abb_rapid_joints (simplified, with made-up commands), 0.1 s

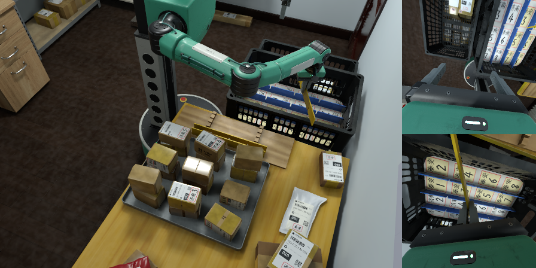R joints 91 19 -96 78 -88 86 -55, 667 -63 894, -2 -1 -100, -92 -40 2, 3. L joints 83 58 -60 122 99 -112 64, 466 285 1046, 0 1 -100, -1 -100 -1, 110. Torso joints 572. Base. Camera 641 -1207 1916, -24 57 -79, 92 38 0
T_ROB_R: MoveAbsJ [91.1,19.4,-95.8,77.7,-87.5,85.6,-55.2], v10, fine, tool0;
T_ROB_R: g_MoveTo 3.4;
T_ROB_L: MoveAbsJ [82.9,58.5,-60.2,121.8,99.2,-112.2,63.6], v10, fine, tool0;
T_ROB_L: g_MoveTo 110.0;
Set_torso [572.0];
Set_base [0.0,0.0,0.0];

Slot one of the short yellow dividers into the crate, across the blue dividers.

T_ROB_R: MoveAbsJ [90.4,10.0,-95.2,62.6,-87.2,85.6,-50.4], v800, fine, tool0;
T_ROB_R: g_MoveTo 0.0;
T_ROB_L: MoveAbsJ [82.8,58.6,-60.1,121.8,99.2,-112.2,63.6], v10, fine, tool0;
Set_base [0.1,0.1,0.0];
